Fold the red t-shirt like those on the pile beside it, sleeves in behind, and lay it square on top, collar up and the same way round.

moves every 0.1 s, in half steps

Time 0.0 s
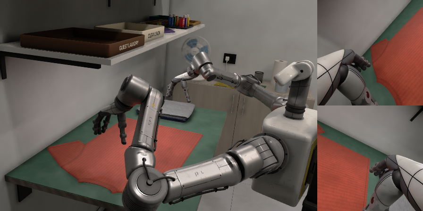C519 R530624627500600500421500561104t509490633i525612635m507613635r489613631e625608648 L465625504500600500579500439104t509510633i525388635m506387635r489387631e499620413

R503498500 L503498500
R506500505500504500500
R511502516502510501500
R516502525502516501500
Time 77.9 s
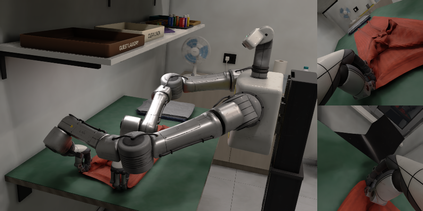C519 R476678507503599510470510405000t518547630i524562634m507562633r489561631e521602601 L431678528505599511464512408000t518452630i525438634m507437633r489438631e490615458

R504500505t501519491i498487495m500494498 L505500504t501482491i498513495m500506498
R505500506t501519491i498485495m500494498r500499500 L506500505502500501500t501482491i498513495m499507498r500502500
Rt501520490i498484494m499493497r500498500 Lt501481491i498514495m499507498
R505500506t502520491 L504500505t501481491
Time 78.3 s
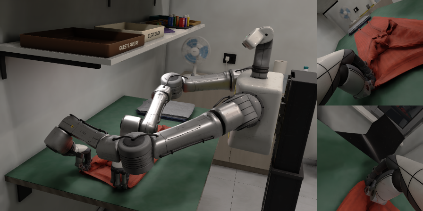C519 R476678507503599510470511405000t518548631i525562635m506561633r489559631e520601602 L431678529504599512464513408000t519450629i524442633m506438634r489440631e490615457

R504502505t502521490r500498500 L504502505501500498500t501482492m500508497r500502500
Rt502521490i497484494m500493498 Lt501482492i499512495
Rt502521490 L503502502500500500500t501482492m500508497
R503502502t502521490r500499500 Lt501481491i498514494m500509496r500501500
Rt502522489i497482493m500493497r500498500 Lt501481491r500501500
Rt502522489m500492497 Lt501481490
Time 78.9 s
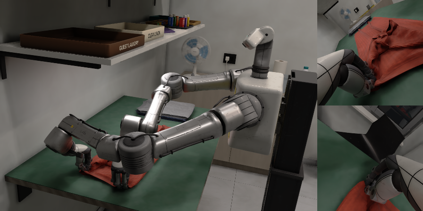C519 R476678508503599510470511405000t518549631i526561635m506560634r489557631e520601602 L431678529505599512464513408000t519449630i524441634m506438635r489442632e490615458

Rt502522489i496482493 Lt501481491r500501500
Rt502522489 Lt501481490
Rt502523489r500499500 Lt501481490
Rt502523489 Lt501481490i498515494
Rt502523488i497482492m499492496 Lt501481490
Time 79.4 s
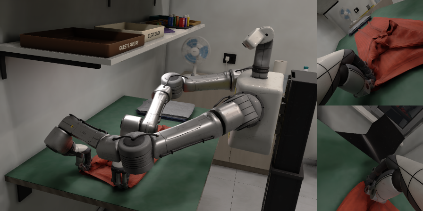C519 R476678508503599510470511405000t519549632i525561635m506559635r489555631e520601602 L432678529505599512464513408000t519449630i524441634m506438635r489443632e490615458

Rt502523488 Lt501481490
R504496505t502523488 L504496505t501481490m500510496r500501500
R507490508496502502500t502523488 L505488506503500500500t501481490
R507480510493502502500t502523488 L506480509506500499500t501481490
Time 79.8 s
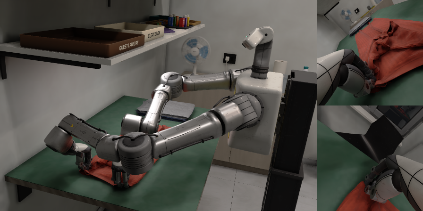C519 R477677509503600509469509405000t519549631i528560635m506559634r489555631e520601604 L432677530505599514464515408000t519449630i524441635m506439635r489444632e490615458

R508474513490502503500t502523489 L507474510507498498500t501480490i498515493
R509470514489504504500t502523489 L507470510507498498500t501480490
R509470514489504504500t502523489r500500501 L507470510507498498500t501480490e496490502
R508472513490504503500t502523488 L507472510507500498500t501481490
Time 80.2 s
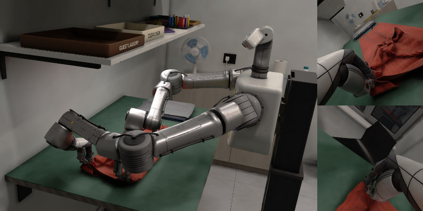C519 R478671511500600501467501406000t519550632i528560635m506558634r489554631e520600612 L433671532507598519465520408000t519448630i525441635m506439635r489444631e490614456

R508474513490502503500t502523488i494482492m500492497 L507472510505500496500t501480490
R506476512493502502500t502523488 L507474510504498498500t501480490
R507480510493502502500t502523488 L506478509506498499500t501480490
R506486505t502523488i495481492 Lt502480490i497516493r500501500
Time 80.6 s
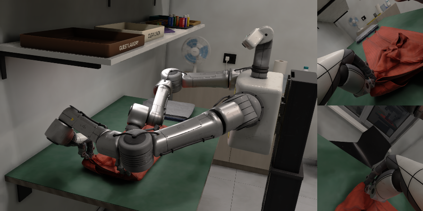C519 R478666513498600495465495406000t519550632i526561635m506558634r489554631e521599619 L434666534508597523466524409000t519448630i525441635m506439635r489444631e491612455

Rt502523488 L502494501t502480490m500510495
Rt502523488r500499500 Lt502480490
Rt502524488 Lt502480489m500511495
Rt502524488 Lt502480489
Rt502524488 Lt502480489
Rt502524488i497480491m500492496 L504498501t502480489m499511495
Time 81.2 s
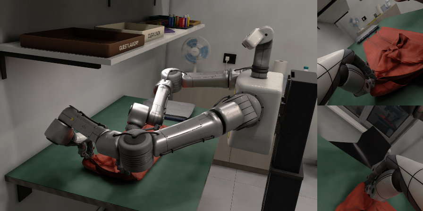C519 R478666513498600495465495406000t519550632i525561636m506557635r489553631e521599619 L433666534508597523466524409000t519448631i526441635m507439635r489445631e490612455

R505492506496500502500t502524487e501498508 L506492505501500498500t502480490
R508482516492502504500t502524487e504498528 L508482513507500498500t502480490
R512476524489502504500t502524488i493481492 L510474520510500497500t502480490
R513472525488502503500t502524488 L511472521510500497500t502480489
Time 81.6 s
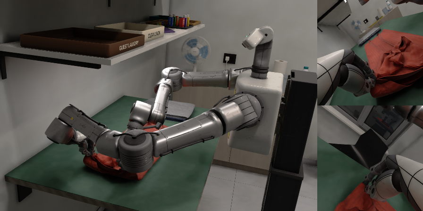C519 R479663516496599490465489407000t519550632i528560635m506557634r489553631e522599625 L434663537510596527467529410000t519448631i526441635m506439636r489445631e491612455

R515468527486502505500t502524488 L511468521511500496500t502480489m500511495r500501500
R515468529486500505500t502524487i496480491 L513468522514500495500t502480489
R514466531486500505500t502524487 L513466525514500495500t502480489
R516466532485502506500t502524487i496479491m500492496 L512464527514498495500t502480489
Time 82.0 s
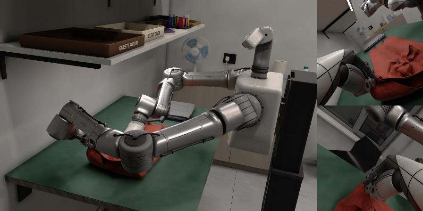C519 R482656521492598480465479409000t519550632i529560636m506557634r489553631e525602637 L437656542513593536468538413000t519448631i526441635m506439636r489446631e491613455

R517464533484502508500t502524487 L514464528515498494500t502480489
R518462536484502505500t502524487i491482492 L515462529515500494500t502480490e494500511
R518462536484502505500t502524488r500499500 L516462532516500495500t502480490
R518462536482502507500t502524487 L516462532516500495500t502480489
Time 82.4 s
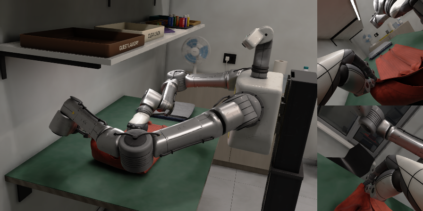C519 R484648529486594469464466413000t519550632i524561636m506557635r489553631e531608649 L439648549516587546470549418000t519448631i526441635m506439636r489446631e491613456

R518462536481502508500t502524487i497478490 L516462532518500493500t502480489i495517493
R518462539482500507500t502524487 L515460534518498493500t502480489
R518462539482500507500t502524487 L515460534515498494500t502480490
R518462536484502505500t502524488i492484493 L516462532514500495500t502480489
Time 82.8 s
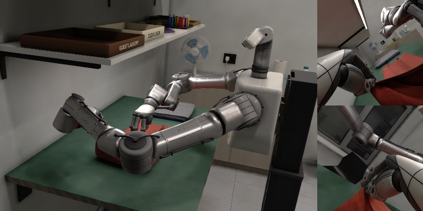C519 R487639537481588456466452419000t519551632i531556635m506556634r489552631e538613660 L442640556520580556473560424000t519448631i523439636m506439636r489446631e490615457

R518462536486502505500t502524488 L517460533512500497500t502480489
R517462538488502506500t502524488 L516462535511498496500t502479489e494496511
R518464536488502506500t502524487i492483492 L516462535510498497500t502479489e493496512
R518464536489500504500t502524487m500492496 L517464533510498497500t502479489e495504514
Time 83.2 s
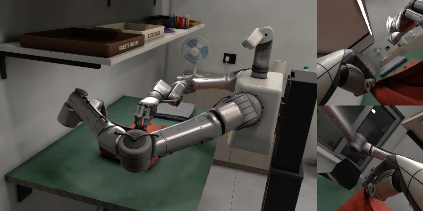C519 R490631544476582448466443425000t519551632i526559636m506556634r489552631e546616669 L445631564521575563476566429000t519448631i523439636m506439636r489446631e490614458

R518464536489500504500t502524487i495481491 L517466533510498497500t502479489e495504514
R517466533489500504500t502524487 L516466532510498497500t502479489
R516468532489502504500t503525487i502478491 L514466531508498496500t502479489
R516470532489502504500t502525487 L515468529507498498500t502479489
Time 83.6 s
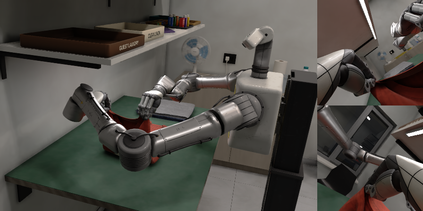C519 R493623552473577442468436430000t519550632i519561636m505555634r489552631e552616676 L448624571522570568479571433000t519448631i523439636m506439636r489446631e489615460

R514472531492500504500t503525487 L515470529508500499500t502479489e496518522
R514474528492500504500t503525487m501494497 L512472527508500499500t502479489e497524523
R513474525492500504500t503525487 L512476524507498498500t502479489e497518520
R513476522493500502500t503525487 L513478522507498498500t502479489e496508515
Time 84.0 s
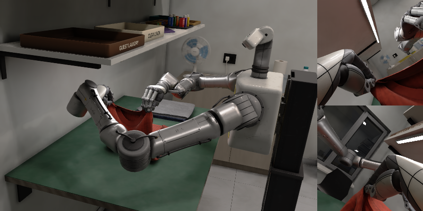C519 R496617558470572437469431435000t519550632i518563637m506554634r489552631e558615682 L450618577523566572480575437000t519448631i523439636m506439636r489446631e488618463

R509484517496500502500t503525487 L511484516t502479489e496504512
Rt503525487 L505492506t502479489
Rt503525487 Lt502479489
Rt503525487 Lt502479489
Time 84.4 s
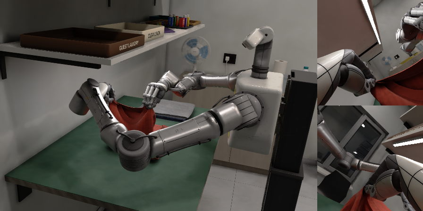C519 R496615560470571436470429436000t519550632i518563637m506554634r489552631e560614683 L451616580523564573481576439000t519448631i523439636m506439636r489446631e488618464

Rt503525487 Lt502479489
Rt503525487 Lt502479489
R504498501t503525487 Lt502479489
Rt503525487 Lt502479489
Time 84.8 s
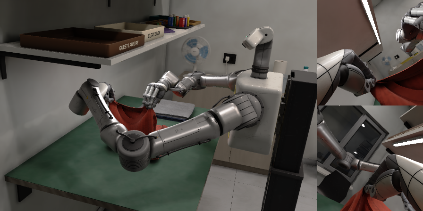C519 R497615560470571436470429436000t519550632i518563637m506554634r489552631e560614683 L451616579523564573481577439000t519448631i523439636m506439636r489446631e488618464

Rt503525487 Lt502479489
Rt503525487 Lt502479489
Rt503525487 Lt502479489
Rt503525487 Lt502479489
Rt503525487 Lt502479489
Rt503525487 Lt502479489
Rt503525487 Lt502479489
Rt503525487 Lt502479489
Rt503525487 Lt502479489
Rt503525487 Lt502479489
Rt503525487 Lt502479489
Rt503525487 Lt502479489
Rt503525487 Lt502479489
Rt503525487 Lt502479489
Rt503525487 Lt502479489
Rt503525487 Lt502479489
Rt503525487 Lt502479489
Rt503525487 Lt502479489 B500493500
Rt503525487 Lt502479489 B500480500
Rt503525487 Lt502479489 B500465501
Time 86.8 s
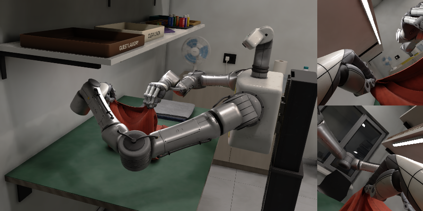C519 R498615564470571437470430435000t519550632i518563637m506554634r489552631e562614687 L452617583523564573481577439000t519448631i523439636m506439636r489446631e489618468

Rt503525487 Lt502479489 B500453500
Rt503525487 Lt502479489 B500445500
Rt503525487 Lt502479489 B500443500
Rt503525487 Lt502479489 B500447501
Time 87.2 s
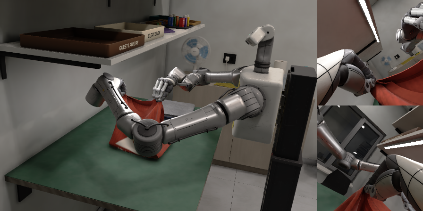C519 R507615588470571436470429436000t519550632i518563637m506554634r489552631e570614708 L462616608523565573481576438000t519448631i523439636m506439636r489446631e498618489

Rt503525487 Lt502479489 B500455501
Rt503525487 Lt502479489 B500466500
Rt503525487 Lt502479489 B500481500
Rt503525487 Lt502479489
